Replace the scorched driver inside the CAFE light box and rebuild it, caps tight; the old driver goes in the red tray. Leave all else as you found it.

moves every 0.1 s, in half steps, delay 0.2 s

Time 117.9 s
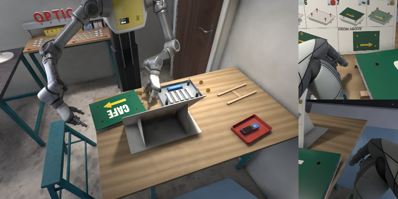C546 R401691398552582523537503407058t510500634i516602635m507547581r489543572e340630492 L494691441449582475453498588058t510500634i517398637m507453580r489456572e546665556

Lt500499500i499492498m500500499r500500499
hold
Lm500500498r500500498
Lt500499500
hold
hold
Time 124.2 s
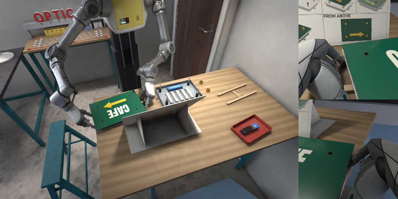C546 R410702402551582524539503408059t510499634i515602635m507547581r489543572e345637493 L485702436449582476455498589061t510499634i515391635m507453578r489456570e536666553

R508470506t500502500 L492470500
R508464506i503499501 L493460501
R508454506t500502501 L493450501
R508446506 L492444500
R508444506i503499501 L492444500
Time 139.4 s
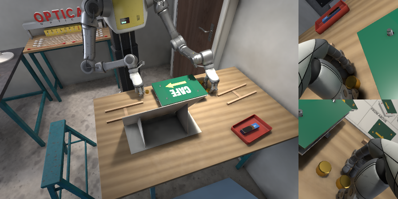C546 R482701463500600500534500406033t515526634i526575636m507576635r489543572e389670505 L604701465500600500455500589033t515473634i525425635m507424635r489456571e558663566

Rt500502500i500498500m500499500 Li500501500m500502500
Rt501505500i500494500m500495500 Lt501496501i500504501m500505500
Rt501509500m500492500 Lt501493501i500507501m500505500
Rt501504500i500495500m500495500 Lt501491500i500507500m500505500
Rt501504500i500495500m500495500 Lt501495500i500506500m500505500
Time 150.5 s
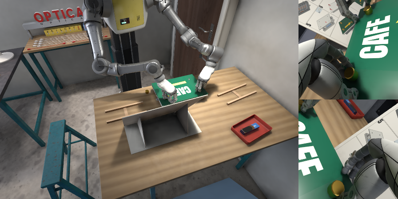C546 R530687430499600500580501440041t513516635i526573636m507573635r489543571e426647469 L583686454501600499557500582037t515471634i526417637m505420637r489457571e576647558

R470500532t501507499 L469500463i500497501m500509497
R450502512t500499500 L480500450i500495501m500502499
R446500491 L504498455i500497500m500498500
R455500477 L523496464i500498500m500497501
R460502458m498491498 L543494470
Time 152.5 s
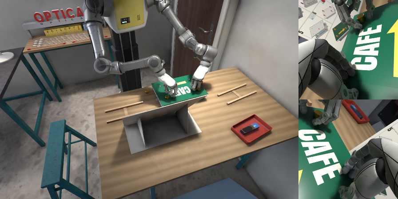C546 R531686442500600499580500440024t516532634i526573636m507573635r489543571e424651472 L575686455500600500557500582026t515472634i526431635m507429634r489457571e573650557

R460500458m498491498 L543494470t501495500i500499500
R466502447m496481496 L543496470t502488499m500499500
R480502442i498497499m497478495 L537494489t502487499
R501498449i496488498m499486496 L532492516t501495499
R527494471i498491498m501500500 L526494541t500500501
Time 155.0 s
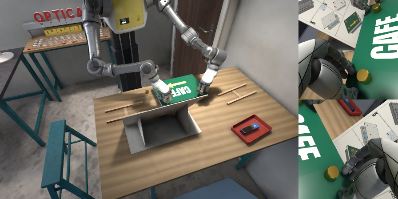C546 R522686429500600500580500440025t515529634i525571635m506569634r489543571e418648468 L586686446500600500558500582027t515471634i525427635m507427635r489457571e576641548

R497498500
hold
hold
L497498503
hold
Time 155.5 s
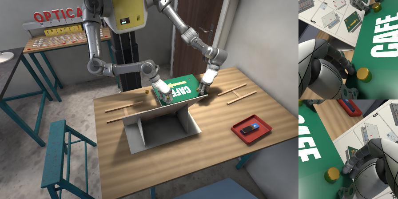C546 R523686429500600500580500440028t515529634i525573635m506573635r489543571e418648468 L587686446500600500558500582028t515471634i525427635m507427635r489457571e576641548

hold
hold
R517498497 L504498524
R535498496 L505498545
R542498512 L494498551e499524540
R536498529 L474500545
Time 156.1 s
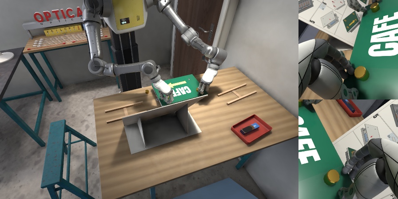C546 R525686428500600500580500440028t515529634i525573635m506573635r489543571e419648468 L587686450500600500558500582028t515471634i525427635m507427635r489457571e577642550

R529496544 L453500540i502512498
R529494561t501506499 L450498535i501518498
R518494564t503515498 L452498516i499516497m501508498
R498494547t503518498 L461498491i500503500m501512497
R479502512t501507499 L472500463i500497501m501508498
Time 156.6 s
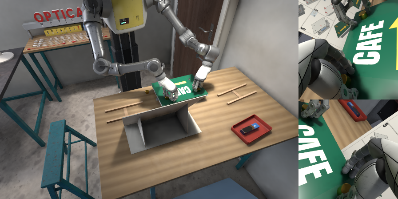C546 R532686436500600500580500440037t513520635i525573635m506573635r489543571e426648470 L578686457501600500557500582031t515472634i525429635m507420637r489457571e575649560

R465504475t500499500e473494487 L482500450m501501499
R460500455 L502498453m500498501
R463498456 L522496465
R471496464 L543492470t501495500i500499500
R483500471 L551494467t502486499
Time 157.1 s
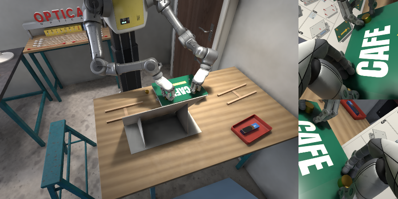C546 R526686434500600500580500440027t515529634i525573635m506573635r489543571e422649470 L574687449499600501557499582036t514480635i525428635m507428635r489457571e572648552

R510502476 L544496485t503483499
R533500488 L537496515t502488498
R539494512 L528494543t500499500
R533492532 L516494557t500503500
R522496531 L494496551
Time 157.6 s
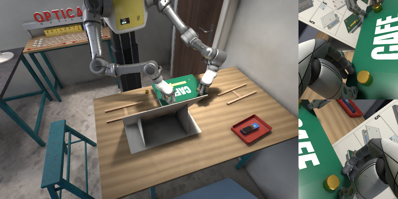C546 R528687427500600501580501440028t515529634i525573635m506573635r489543571e422647467 L586687446500600500558500582024t516467634i525427635m507427636r489457571e575642547

R519496534t501504500 L471500542
R497496534t502511499 L458500541t500501500i501511498
R478494532t503515499 L459500535i501515498
R480496522t503516498 L455500516i499514498m501511497
Rt502511498 L455500488i500503499m501516495
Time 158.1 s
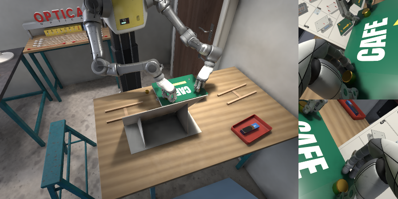C546 R529687433500600500580500440035t514522635i525573635m506573635r489543571e424648469 L581686456501600499557500582036t515471634i526424636m506415638r489457571e576648558

R496500499 L469500463i500498500m500512496
L484500452i500496501m500502500
L506498455i500497501m500498501
Rt501504499 L523496466m500496501
Rt501503499 L530494474
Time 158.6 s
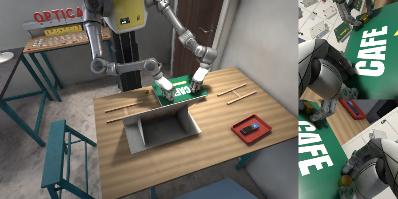C546 R527687435500600500580500440026t515531634i525573635m506573635r489543571e422649470 L574687450500600500558500582027t515472634i526428635m507430634r489457571e573648554

Rt500501500 L536496477t501495500
Rt499496501 L531496495t502488499
R501502499500496500500t499496501 L517498523500500500500t503483498
R494496503500480500500t500499500 L505496528499482499500t503485498
R494494506499458499500 L497492517499460499500t502489498
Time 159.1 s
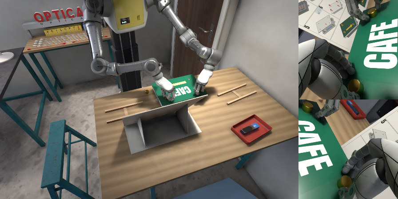C546 R528687434499600500580501440030t515528634i525573635m506573635r489543571e422649470 L580687448500600500557500582034t514478635i526427635m507427635r489457571e574645550

R496494504500438497500t500501500 L493494507500440500500e462544521
R494498500501428499500t500501500 L496498501500428500500e445548515
R497498497503422500500 L496500499499422499500t501496499
R499496499501422499500 L496500499499422499500
R497496500501432499500 L494498500499432499500t501497499
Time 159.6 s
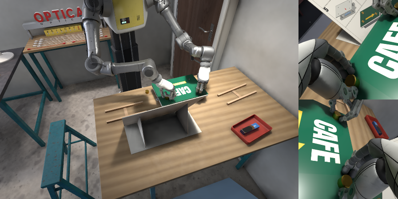C546 R527687435499600500599500484029t515528634i525573635m506573635r489543571e418641462 L581686451500600500513500599025t515468634i526427635m507427635r489457571e568654558

R497496503501446499500 L496498501499446499500t500497499
R499496501501468499500 L496498501500468497500t500497500
Lt500498500
hold
Rt500502500i500498500m500499500 Lt500499500i500502500m500501501
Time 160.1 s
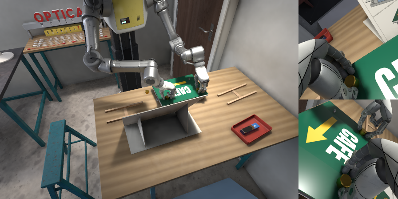C546 R527687434500600500595500531029t515528634i525573635m506573635r489543571e422628453 L581687451500600500467500594026t515469634i526427635m507427635r489457571e554662557

Rt501505500i500495500m500495500 Lt500501500i500505500m500504500
Rm500492500
Rt500500499i500495500m500496500 Li500505500m500505500
Rt500499500i500499500m500495500 Li500505500m500505500
Rt501507498i500497499m500498499 Lt500494499i500503499m500502499
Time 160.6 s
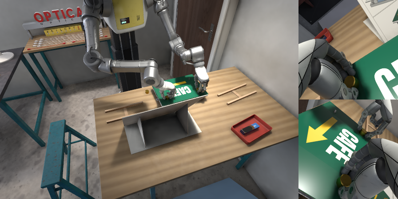C546 R527687434500600500595500531022t515531635i525569636m506568635r489543571e422628453 L580687451501600500467500594024t515471634i526432635m507430635r489457571e554662557

R497498503t502520495i499492497m500493497r500501498 Lt502482495i499507497m499506496r500499497
Rt503531489i498486495m500489494r500500497 Lt503471490i498512495m499511494r500500497
R497498503500506500500t503532488i498485495m500487494r500500497 L499496501500504500500t503470489i497514495m499513494r500500497
R500498503499530501500t503530488r500500497 L499496501500528500500t503471489i497514495r500500497
R499496504499558501500t503530489i497485495r500500497 L499496501500558500500t503471489i497515495m500513495r500500497
R499496504500584500500t503530488r500500497 L500496503500584500500t503471489r500500497
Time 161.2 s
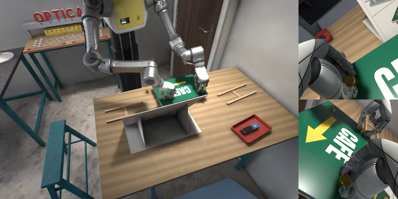C546 R527687434500600500596500527018t516533634i526568635m507566635r489543568e421628453 L580687451500600500470500595018t516468634i526434635m506433634r489457568e554662557

R499496504500602500500t503530488r500501497 L501496501500602500500t502471489r500499497
R500496503499610499500t503530488m499486494r500501497 L501496501500610503500t502471489i498514495r500499497e577424464
R501498501499612499500t503530488r500501497 L501496501500612503500t502471489r500499497
R501496501499612499500t503530488 L499494501500612503500t502471489r500499497
R499494501499610501500t504531488i497488496r500501498 L496494501501608501500t502471489m500510496
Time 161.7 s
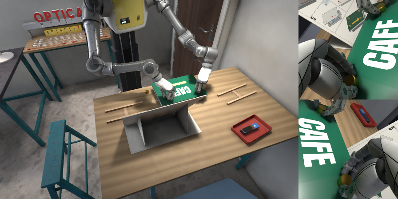C546 R527687435500600501585501447018t516533634i526567635m508567635r489545563e418643464 L581687451501600500551499586017t516467634i526434635m507434634r489455563e572649556

R501494504499596501500t504531488m498488494e584512538 L497494500501596501500t502471489r500499499
R503494503497578500500t504531488i497487495r500502499 L496492501501578501500t502471489r500499499
R501494501496546501500t504531487e549492511 L494490506500544500500t502471489i497517494m500506497
Rt504532488 L494492508501516499500t502471489i497518493
R499492501499506501500t504531487i498489496 Lt502472489i497519493
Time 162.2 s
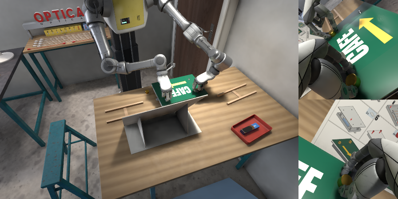C546 R527687435501600501518501402017t516532634i526565635m506565634r489546560e435653478 L581687450499600500598501520016t516467634i526432636m507437633r489454560e576628534

Rt504531487 L496492507501502499500t502472489
Rt504531487 Lt501472489
Rt503531487 Lt501472489
R497492500500508500500t503531487 Lt501472489
R497492500500544500500t503531488 Lt501472489
R499492499499584499500t503531488 Lt501472489
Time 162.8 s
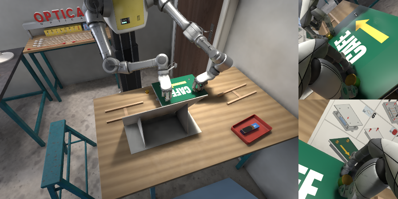C546 R527687435500600500514500401016t516533634i526565634m506566634r489547560e438653479 L581687450499600500598501517017t516467634i526432636m507436634r489454560e576626532

R497492500500604500500t503531487e611470537 Lt501471489m500506497
R497494503499602501500t503532487i497490496e603448511 Lt501472489
R491494503497566503500t503529488m500483493 Lt501472489
R487492504499528501500t502527489i498493497m500480491 Lt500473489i497520492
Rt502527489 Lt500473489
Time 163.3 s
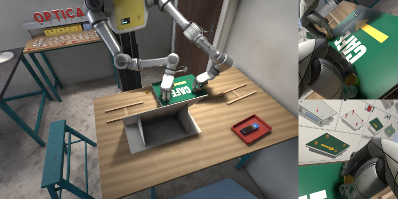C546 R529687435501600501450501414014t516536633i526563634m506570635r489547560e457648485 L581687450499600500598501517017t516466634i526431636m507436634r489454560e576626532

Rt502527489 Lt500473489
R494496503500500500500t502528489 L494494506500500500500t500473489
Rt502528489 Lt500473489
Rt502527489i498493498 Lt500473489
Rt502528489 Lt500472489m500505498
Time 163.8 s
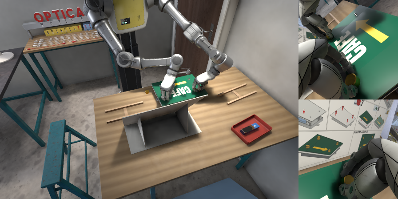C546 R529687434500600500441500420015t516535634i526563634m508570635r489547560e460646486 L581687450499600500598501518017t516466634i526431636m507436634r489454560e576627532

R496496501500500500500t502528489 L496496504500500500500t500472489
Rt502528489 Lt500472489
Rt502528489 Lt500472489
Rt502528489 Lt500472489
R496498501500500500500t502528489 L496496504500500500500t500472489
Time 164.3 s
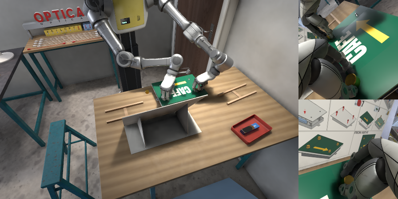C546 R529687434500600499441500419015t516535634i525563634m508570635r489547560e460646486 L581687450498600500598502518017t516467634i526432635m507436634r489454560e575626531

Rt502528489i498494498 Lt499472489
Rt502528489 Lt499473489
Rt502528489 Lt499472489
Rt502528489 Lt499473489
Rt501516495i499497499m499488496 Lt499484495i498512496m500503499
Rt500501500i500499500m500499500 Lt500499500i500501500m500501500
Rt500499500i500501500m500501500 Lt500501500i500499500m500499500
hold
Rt500500499i500501500m500501500 Lt500500499i500499500m500499500
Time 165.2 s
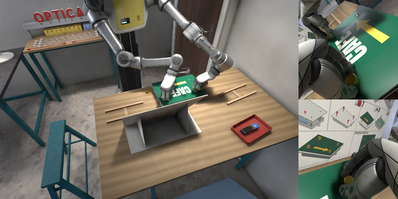C546 R529687434500600499442500419017t516533634i525563635m508570636r489547560e460646485 L581687450498600500598502518019t516468634i526430636m506436634r489454560e575626531

Ri500501500m500501500 Lt500500499m500499500
Rt500497500i500505500m500504500 Lt499504500i500496500m500495500
Rt499492500i500511500m500507499r500498505 Lt499507500i500494499m500489500r500502505
Ri500511500m499505499r500497507 Lm500489500
Rt499495501i500507501m499502500r500497507 Lt499503501i500498500m500494501r500501507
Rt500499500m499499500r500499506 Lr500501506
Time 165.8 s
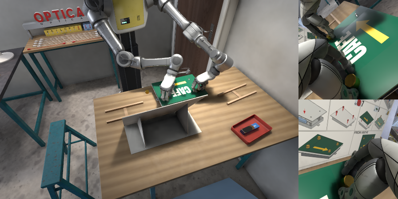C546 R528687434500600500441500419031t515527634i525572635m508576635r489546563e460646485 L581687450498600500598502518032t515474633i526425635m507427635r489455562e575626531

Lr500501506
R494490503t500499500i500501500m500501500r500500503 L497488503500498497500t500499500m500501500
R489478505500498500500t500499500m500501500e495496489 L494472506501492496500
R486472508500496500500e486496483 L497464511501482496500t500501500i500499500m500499500
R484474510501492501500e485500487 L503470520499472499500
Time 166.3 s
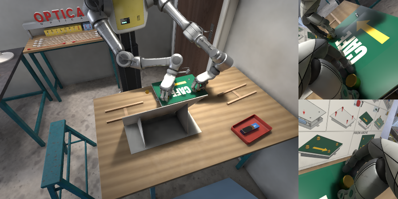C546 R528686435500600500441500419037t514524634i525577636m507577635r489544571e460646485 L581686450499600500598501519035t514475634i526424636m507423635r489457571e576626532

R483480517503486500500e484516504 L508480526500466500500
R477486519501484499500e481532527 L511490531500464500500
R470490524500482500500e477538534 L512496533499464501500
R466494528499480501500e470536529 L511498534499464501500
R464498529499480501500e464534521 L512498533500464500500
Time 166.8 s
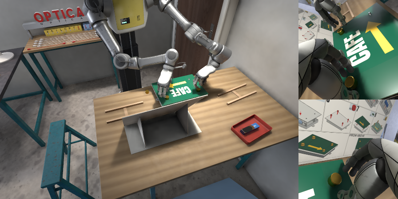C546 R524681438500600501450501413038t514524634i525578635m507578635r489543571e455650486 L583681456501600500589499545037t514476634i526423636m507422635r489457571e582633546

R466498528500480500500e460530514 L511498531500464500500
R466500528500480500500 L511498531500462500500
R466500528500480500500 L511498531500464500500
R464500529501480501500 L512498533500464500500
R464498529501480501500 L512500533500464500500
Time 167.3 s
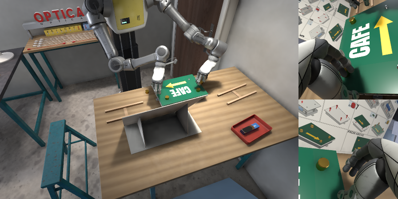C546 R515681446500600499468500405038t514524634i525578635m507578635r489543571e444659491 L587680464500600500568500573037t514476634i526423636m507422635r489457571e584642562

R466498531500480500500 L512500533500464500500
R466498531500480500500 L511498531500464500500
R464500529501478499500 L511498531500464500500
R466500528503478500500 L511498531499464499500
R466500528501480501500e453506498 L509498533499464499500
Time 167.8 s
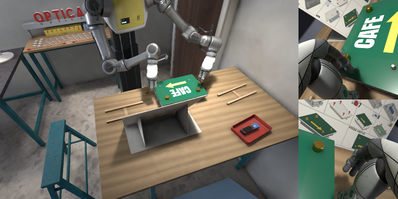C546 R506681454500600499487499401038t514524634i525578635m507578635r489543571e431665494 L591681473500600500540500592037t514476634i526423636m507422635r489457571e582649576

R467498529500480500500 L511498531500464500500
R464500529500480500500 L511498531500464500500
R464500529500480500500 L512498533501462499500
R468504528500480500500 L512498533501464499500
R473510524500480500500 L511500531500464500500
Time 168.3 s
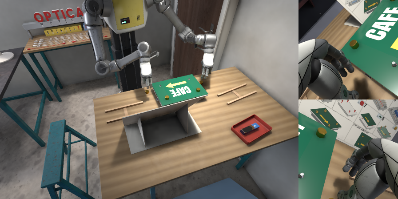C546 R497681461500600500506500400038t514524634i525578635m507578635r489543571e417667495 L595681481500600499507501600037t514476634i526423636m507422635r489457571e577655586

R476520518501480501500 L509504530500464500500
R483532511503482500500 L509510527501464499500
R490538507501486499500e460498499 L507524518501464499500
R493536504500490500500 L501542507501466499500
R494532503500492500500 L497552503501470499500
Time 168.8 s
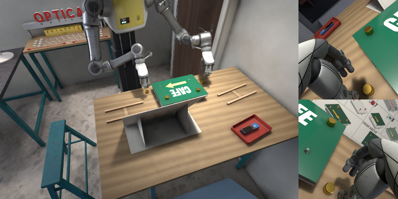C546 R492686466500600500524500403038t514524634i525578635m507578635r489543571e405668496 L598682489500600500473500596037t514476634i526423636m507422635r489457571e570661592

R496528501 L497550500501482499500
R497520503500498500500 L497534500499492499500
L497516500
L497504503
hold
